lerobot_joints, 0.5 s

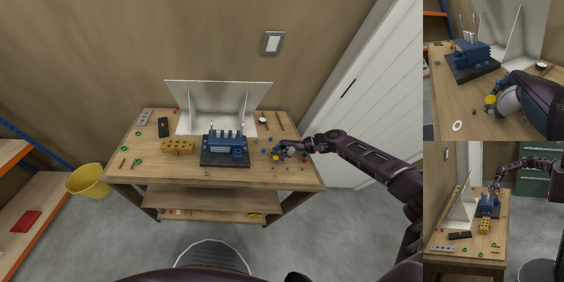R joints 68 60 -86 74 138 -56 -34, 491 -225 46, -37 49 -79, 80 60 0, 10, tips 12 23 104, 13 53 105, 5 38 53, -8 34 48, -18 34 44. Torso joints 660. Base. Head 6 49. Camera 129 5 538, 65 7 -75, 11 -99 0
{"j1.pos": 67.8, "j2.pos": 59.6, "j3.pos": -86.4, "j4.pos": 74.2, "j5.pos": 137.7, "j6.pos": -56.3, "j7.pos": -34.0, "grip.pos": 13, "thumb_x.pos": 12.5, "thumb_y.pos": 22.6, "thumb_z.pos": 104.3, "index_x.pos": 12.7, "index_y.pos": 53.4, "index_z.pos": 105.3, "middle_x.pos": 5.4, "middle_y.pos": 37.7, "middle_z.pos": 52.5, "ring_x.pos": -8.2, "ring_y.pos": 34.4, "ring_z.pos": 47.8, "little_x.pos": -18.1, "little_y.pos": 34.1, "little_z.pos": 43.6, "t1.pos": 659.6, "forward.pos": 0.0, "left.pos": 0.0, "turn_left.pos": 0.0, "pan.pos": 6.1, "tilt.pos": 48.9}

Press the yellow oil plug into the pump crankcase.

{"j1.pos": 65.4, "j2.pos": 56.9, "j3.pos": -84.4, "j4.pos": 67.2, "j5.pos": 143.4, "j6.pos": -62.6, "j7.pos": -36.3, "grip.pos": 0, "thumb_x.pos": 13.7, "thumb_y.pos": 31.6, "thumb_z.pos": 102.4, "index_x.pos": 13.8, "index_y.pos": 43.9, "index_z.pos": 102.4, "middle_x.pos": 5.3, "middle_y.pos": 37.7, "middle_z.pos": 52.5, "ring_x.pos": -8.2, "ring_y.pos": 34.5, "ring_z.pos": 47.5, "little_x.pos": -17.8, "little_y.pos": 34.1, "little_z.pos": 43.6, "t1.pos": 659.7, "forward.pos": 0.0, "left.pos": 0.0, "turn_left.pos": 0.0, "pan.pos": 6.1, "tilt.pos": 48.9}
